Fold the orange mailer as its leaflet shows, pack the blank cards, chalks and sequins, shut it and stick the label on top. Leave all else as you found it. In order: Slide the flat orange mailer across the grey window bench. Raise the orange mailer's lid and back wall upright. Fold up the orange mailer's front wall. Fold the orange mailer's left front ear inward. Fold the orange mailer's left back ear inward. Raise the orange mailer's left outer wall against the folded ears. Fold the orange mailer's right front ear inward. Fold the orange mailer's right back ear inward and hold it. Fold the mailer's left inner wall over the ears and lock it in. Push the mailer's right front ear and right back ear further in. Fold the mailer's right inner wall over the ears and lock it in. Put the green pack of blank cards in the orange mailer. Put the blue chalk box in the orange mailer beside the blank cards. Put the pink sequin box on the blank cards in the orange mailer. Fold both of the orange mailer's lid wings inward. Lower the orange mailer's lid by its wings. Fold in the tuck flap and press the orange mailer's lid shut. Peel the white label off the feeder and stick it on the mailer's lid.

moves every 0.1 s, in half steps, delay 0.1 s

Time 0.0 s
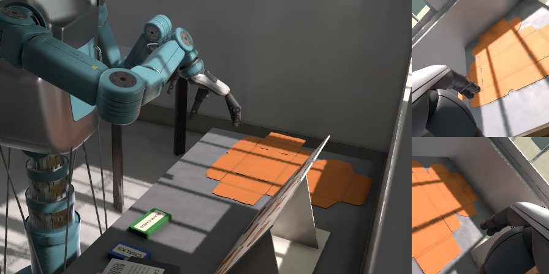C525 R512635567500600500599500486096t515488623i521606624m504606625e461598503 L493644640500600500401500514096t515512623i521394624m504394625e429646676

hold
B500502498
B502509494
B504518489
B506527484
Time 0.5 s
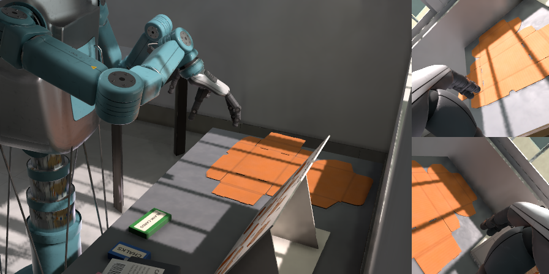C525 R513635568500600500599500484096t515488623i521606624m504606625e460598505 L495644641500600500401500516096t515512623i521394624m504394625e432646679

B507535478
B509542473
B511549469
B512555466
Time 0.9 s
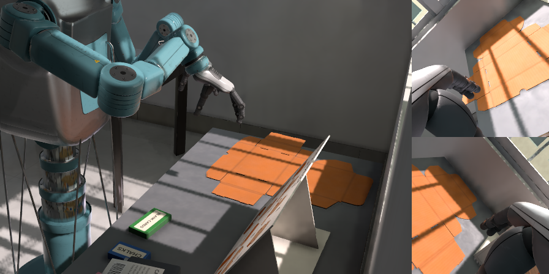C525 R516635575500600500598500478096t515488623i521606624m504606625e460598513 L503644648500600500402500522096t515512623i521394624m504394625e441646688

B514559463
B515563460
B515565458
B515567457
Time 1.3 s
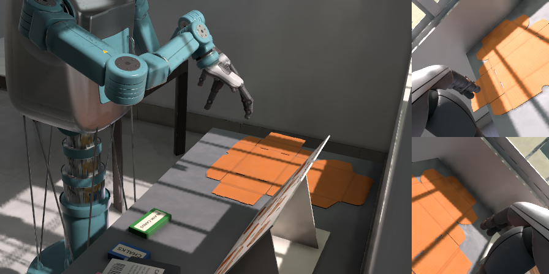C525 R524635587500600500594500465096t515488623i521606624m504606625e460598535 L521644662500600500406500535096t515512623i521394624m504394625e467646711

B516567457
B516566458
B515564459
B514561461
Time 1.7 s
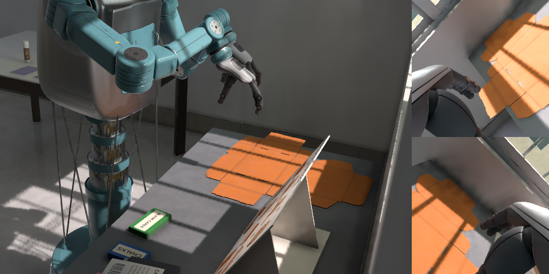C525 R534635597500600500588500453096t515488623i521606624m504606625e463598554 L540644672500600500412500547096t515512623i521394624m504394625e492646727

B513557464
B512551467
B510545471
B508538476
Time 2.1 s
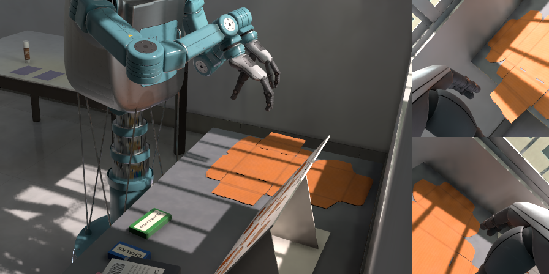C525 R542635604500600500583500445096t515488623i521606624m504606625e467598569 L556644678500600500417500555096t515512623i521394624m504394625e514646738

B506530481
B505522486
B503513492
hold
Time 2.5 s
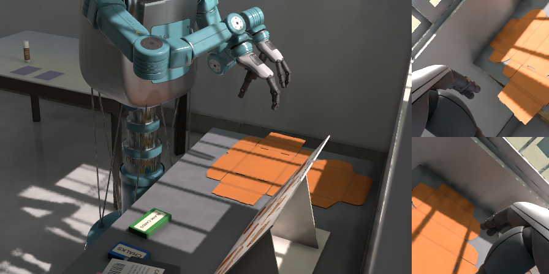C525 R546635607500600500581500441096t515488623i521606624m504606625e470598575 L563644680500600500419500559096t515512623i521394624m504394625e524646742

hold
hold
hold
hold
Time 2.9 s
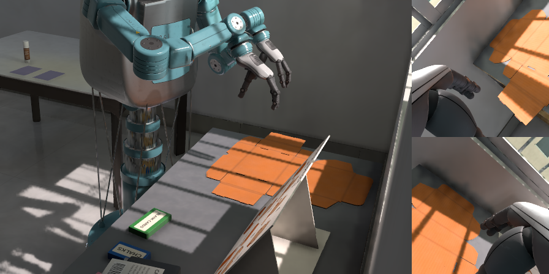C525 R545635607500600500581500441096t515488623i521606624m504606625e470598575 L563644680500600500419500559096t515512623i521394624m504394625e524646742

hold
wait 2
R501502503503500499500
R500506512507500500500
R500512523516498500500e497504498
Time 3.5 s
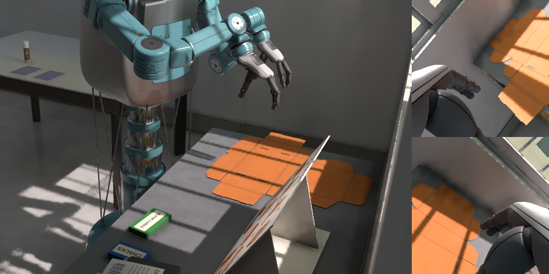C525 R546635608500600501581501441096t515488623i521606624m504606625e470598575 L563644680500600500419500559096t515512623i521394624m504394625e524646742

R500516535526498499500e495502497
R501518545536500498500e490506497
R498518557545500499500e489510495
R495516570554502500500e486512496
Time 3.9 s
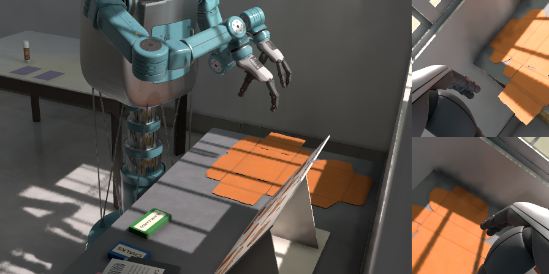C525 R546638615501598518581510442096t515488623i521606624m504606625e469599574 L563644680500600500419500559096t515512623i521394624m504394625e524646742

R494510579563506501500e484514495
R495498586572510501500e483514494
R494486587581516505500e480520495
R495468586588520509500e478518494
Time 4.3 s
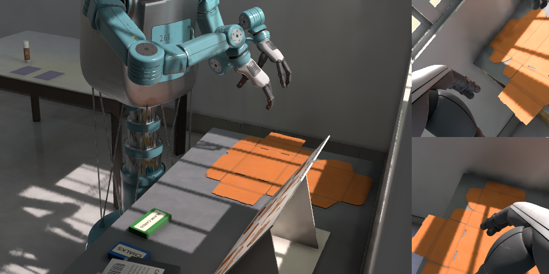C525 R545639635502578563578538450096t515488623i521606624m504606625e465602573 L563644680500600500419500559096t515512623i521394624m504394625e524646742

R500450577596526512500e475516494
R507434562603532516500e474518493
R516420540609538522500e471520494
R526414511613544526500e471522494
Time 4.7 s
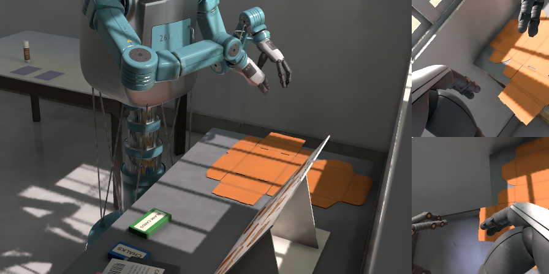C525 R546625651515520597565572475096t515488623i521606624m504606625e460606572 L563644680500600500419500559096t515512623i521394624m504394625e524646742

R539412479617550531500e470520496
R549414446624556535500e472522497
R559420414631558542500e476524502
R562438386640560547500
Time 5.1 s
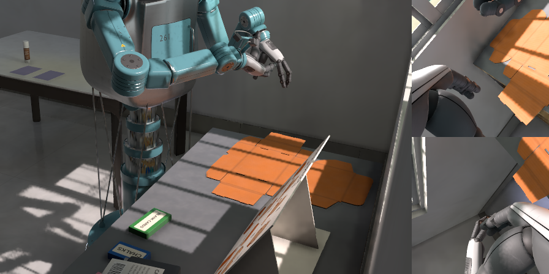C525 R556604644552451570546585525096t515488623i521606624m504606625e455610572 L563644680500600500419500559096t515512623i521394624m504394625e524646742

R561466361646560549500
R550504348646560549500
R534542340645560546500
R514572338642564544500e484526511
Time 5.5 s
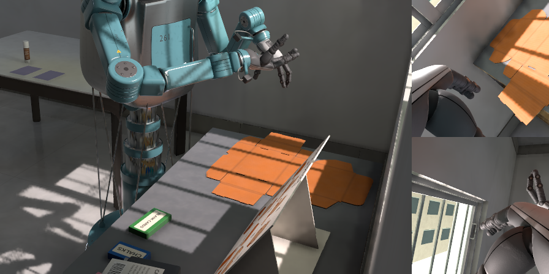C525 R568599612583448480546543578096t515488623i521606624m504606625e451615574 L563644680500600500419500559096t515512623i521394624m504394625e524646742

R494590340639566537500e485524510
R475596349633568532500e485522510
R458604369625568525500e484524511
R445606399618568522500e484522511
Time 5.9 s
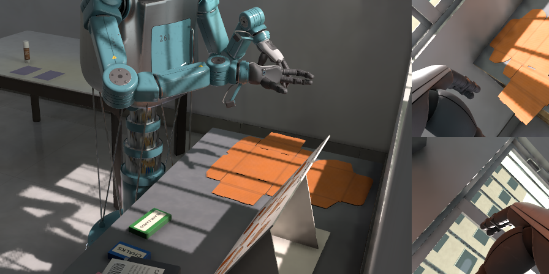C525 R565621577563520425578484561096t515488623i521606624m504606625e448620576 L563644680500600500419500559096t515512623i521394624m504394625e524646742

R434606427607566520500e487520511
R432600454595560520500e487518511
R432588473584554520500e488516509
R435574488573550519500e489514507
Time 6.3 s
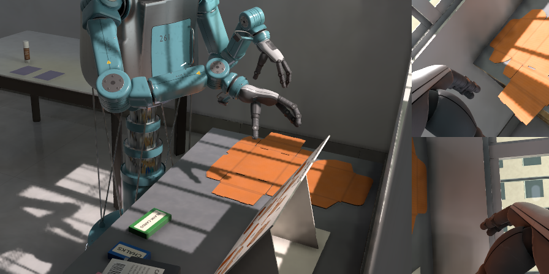C525 R550645564524579444596472501096t515488623i521606624m504606625e444624577 L563644680500600500419500559096t515512623i521394624m504394625e524646742

R442562500562544517500e489512507
R449550507552536515500e491508506
R459536510541530513500
R467526508530522511500
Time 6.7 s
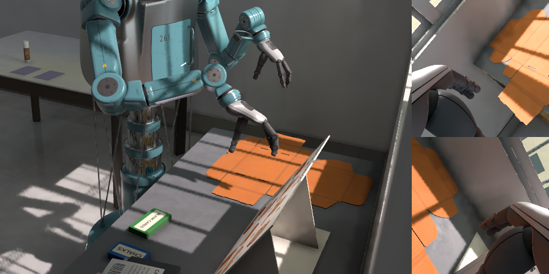C525 R537658566502598479593490464096t515488623i521606624m504606625e442626579 L563644680500600500419500559096t515512623i521394624m504394625e524646742

R480516506521516508500
R489508503511508505500
hold
hold
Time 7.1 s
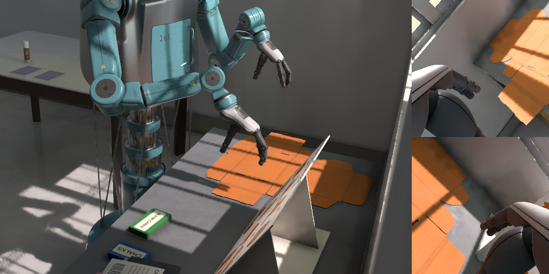C525 R533661568496600492589500455096t515488623i521606624m504606625e442627579 L563644680500600500419500559096t515512623i521394624m504394625e524646742

R500500500500500500500
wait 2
Rt500498500i500503499m500501500
Rt500492496i500510495m500506497
Rt499485491i500516490m500514491
Rt501481487i500519486m500518487
Rt504484487i500515488m500517487
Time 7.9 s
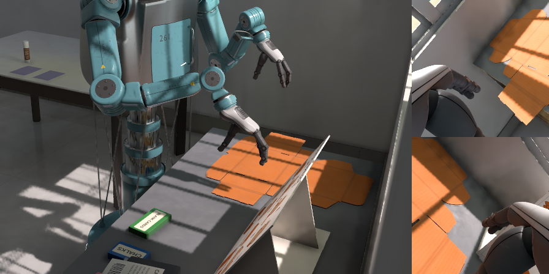C525 R533661568496600492589500455096t515476617i521617618m504616619e442627579 L563644680500600500419500559096t515512623i521394624m504394625e524646742

Rt502490491i500509491m500511491
Rt499496496i500504496
hold
R500502500t498501501i500499501m500499501
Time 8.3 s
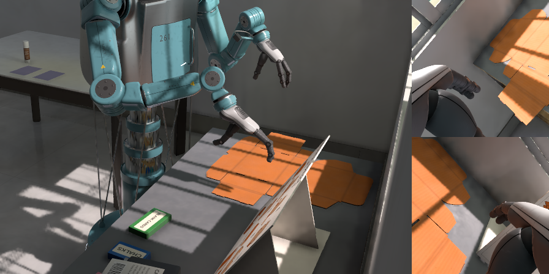C525 R533661568496600492589500455096t517464606i521629608m504630609e442627579 L563644680500600500419500559096t515512623i521394624m504394625e524646742

R500534500m500499500
R502578501t500508506i500494504m500496502
R502602501t500502502i500498502m500498502
R502598501t500506505i500495503m500498502
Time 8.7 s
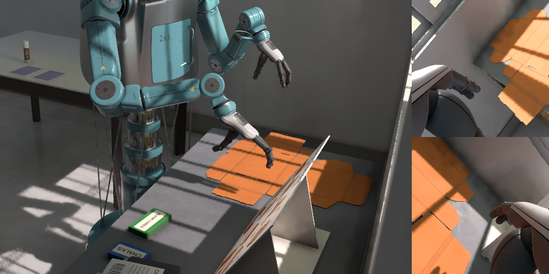C525 R533671568496600492589500455096t515468610i521626610m504628610e441630583 L563644680500600500419500559096t515512623i521394624m504394625e524646742

R500584500t500497498i500501499m500501500
R500572500t500498498m500500501
R500548500
R500522500
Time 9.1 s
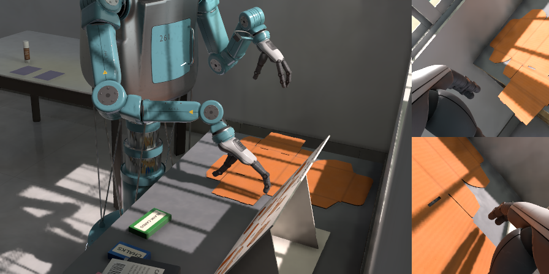C525 R534688568496600492589501455096t515467609i521626610m504628611e441634587 L563644680500600500419500559096t515512623i521394624m504394625e524646742

R500504500
Rm500500499
hold
R500502500
R500514500
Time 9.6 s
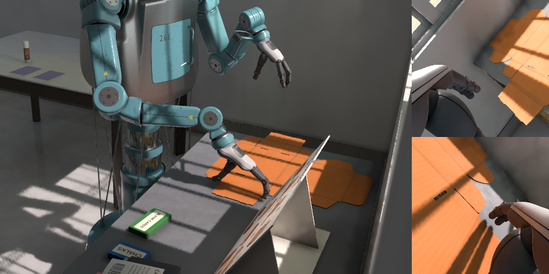C525 R534689568496600492589500455096t515467609i521626609m504627611e441634587 L563644680500600500419500559096t515512623i521394624m504394625e524646742

R500520500
R500516500
hold
Rt500501501
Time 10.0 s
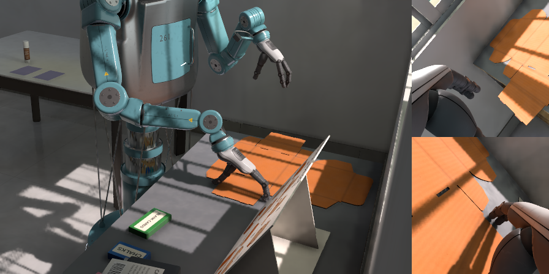C525 R534692568496600492589500455096t515467609i521626609m504627610e441635588 L563644680500600500419500559096t515512623i521394624m504394625e524646742

Rt500505504i500497502m500498501
Rt500510507i500493504m500496502
R499496502t501520511i499486507m500492504
R497488501t502531514i499480508m500487505
R497490501t502530512i500482507
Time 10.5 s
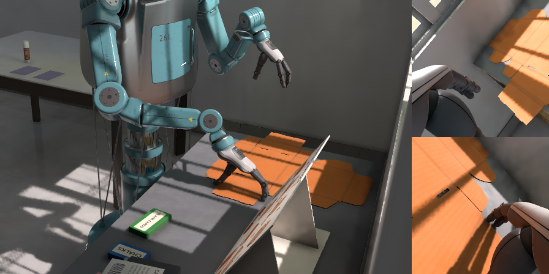C525 R534690568496600492589500455096t515478616i520616615m504619614e441634588 L563644680500600500419500559096t515512623i521394624m504394625e524646742

Rt501523509i500487505m500494502
R500502500t501516506
Rt501513505i500491504m500499502
Rt501514503i500488505m500497503
